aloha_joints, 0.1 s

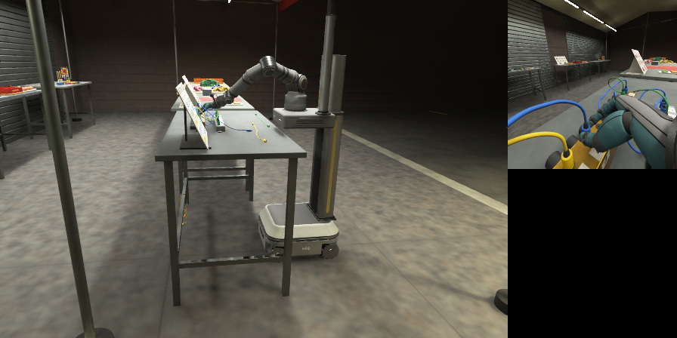R joints -41 65 -54 103 14 -15 105, 635 -100 908, 74 13 -66, 25 -96 10, 3, tips 13 28 104, 13 50 105, 6 38 53. Torso joints 577. Base. Camera 621 1943 1203, -15 -94 -31, -99 15 2
[-0.710, 1.133, -0.950, 1.795, 0.240, -0.258, 1.826, 0.04, 0.013, 0.028, 0.104, 0.013, 0.050, 0.105, 0.006, 0.038, 0.053, 0.577, 0.000, 0.000, 0.000]

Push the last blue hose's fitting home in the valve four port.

[-0.707, 1.140, -0.947, 1.791, 0.243, -0.259, 1.827, 0.00, 0.013, 0.036, 0.102, 0.015, 0.042, 0.103, 0.006, 0.038, 0.053, 0.577, 0.000, 0.000, 0.000]
